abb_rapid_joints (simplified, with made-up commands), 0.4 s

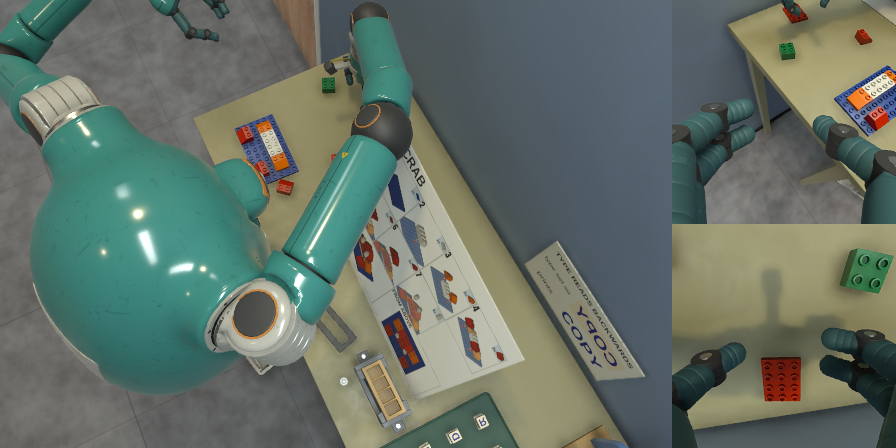R joints 111 10 -109 48 123 -69 -10, 529 74 65, -5 0 -100, 46 89 -2, 55, tips 0 -38 141, 12 34 136, -12 34 137. L joints -5 60 32 118 103 -74 48, 377 365 170, 46 -62 -64, -81 -59 -1, 45, tips 0 31 146, 12 -31 146, -12 -30 147. Torso joints 466. Base. Camera 37 -369 1130, 22 23 -95, 73 -68 0
T_ROB_R: MoveAbsJ [111.4,9.8,-109.1,48.2,123.2,-69.3,-10.3], v10, fine, tool0;
T_ROB_R: g_MoveTo 54.9;
T_ROB_R: Set_thumb [0.0,-37.8,141.3];
T_ROB_R: Set_index [11.5,34.2,136.4];
T_ROB_R: Set_middle [-11.5,34.1,136.7];
T_ROB_L: MoveAbsJ [-5.2,60.0,31.6,118.2,102.7,-74.2,47.6], v10, fine, tool0;
T_ROB_L: g_MoveTo 44.8;
T_ROB_L: Set_thumb [0.0,31.4,145.8];
T_ROB_L: Set_index [11.5,-30.6,146.4];
T_ROB_L: Set_middle [-11.5,-30.5,146.8];
Set_torso [466.1];
Set_base [0.0,0.0,0.0];

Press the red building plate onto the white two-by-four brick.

T_ROB_R: MoveAbsJ [108.2,7.9,-110.4,35.8,122.4,-71.3,-17.8], v150, fine, tool0;
T_ROB_R: g_MoveTo 57.4;
T_ROB_R: Set_thumb [0.0,-38.0,135.3];
T_ROB_R: Set_index [11.5,36.8,136.4];
T_ROB_R: Set_middle [-11.5,36.5,136.9];
T_ROB_L: MoveAbsJ [-5.2,60.1,32.0,118.4,102.9,-74.2,47.7], v10, fine, tool0;
Set_torso [464.9];
